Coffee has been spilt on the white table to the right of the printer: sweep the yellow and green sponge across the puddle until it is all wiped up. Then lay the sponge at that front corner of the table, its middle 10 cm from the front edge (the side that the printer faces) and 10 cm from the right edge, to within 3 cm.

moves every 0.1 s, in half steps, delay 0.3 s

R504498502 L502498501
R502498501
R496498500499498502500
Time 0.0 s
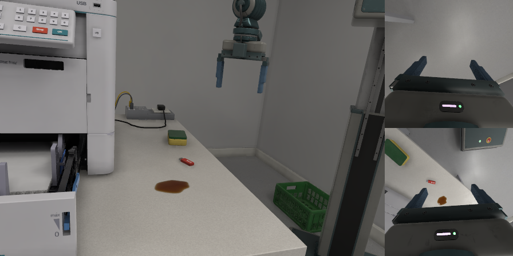C515 R534519441500600500589500455110e505383471 L633537288500600500589500455110e674489369

R483498499498496504500
R467500500496494505500
R451502502494490508500
R438504505493488510500
R423506509494484513500
R412508514496482514500
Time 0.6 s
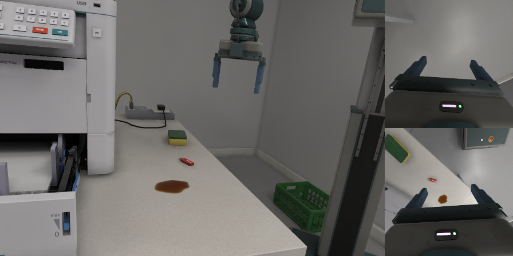C515 R529519441498600498591501458110e503385476 L633538288500600500589500455110e674488369

R403512524497482516500
R399516533500480515500
R398520545501480516500 L504496502
R400526560507478514500
R406534571509478513500
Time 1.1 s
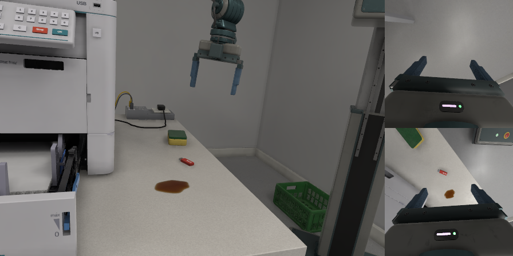C515 R511522444490599494595508469110e500393497 L633538288500600500589500455110e674488369

R416542582511478509500
R430550591513478506500
R444556598515478500500e536600609
R460562601515478496500e542600596
R477566597514478493500e546600587
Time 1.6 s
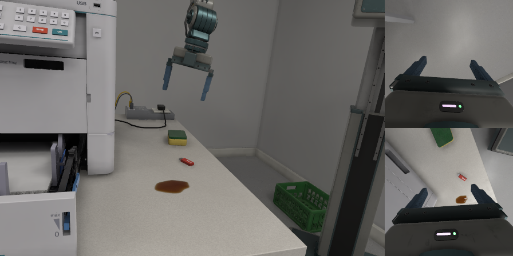C515 R492530457483599498597516485110e503410522 L633537288500600500589500455110e674489369

R494568594514478489500e550600578
R506568587512480488500e550600567
R517566578511480485500e552598559
R525562566509482486500e550590549
R528556555507484485500e548580540
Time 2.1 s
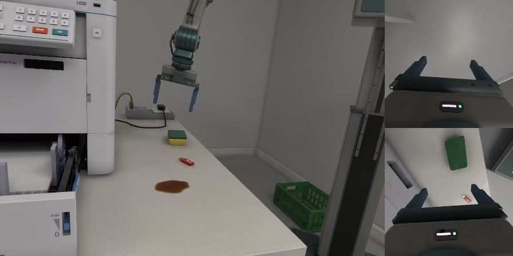C515 R486544476488599505599512502110e512430539 L633537288500600500589500455110e674488369

R526546543506488487500
R523536532504490491500
R517522521503494495500
R512510512
hold
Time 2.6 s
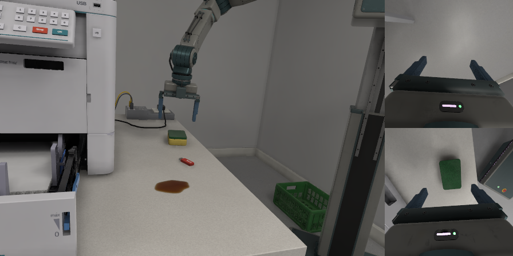C515 R491556487497600509599501513110e521444547 L633537288500600500589500455110e674488369

hold
hold
hold
hold
R504496502
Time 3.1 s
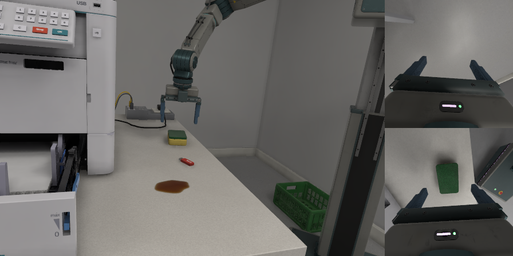C515 R492558489498600510599500514110e522446548 L633537288500600500589500455110e674488369

R505494503
hold
hold
hold
R502498501500500500495
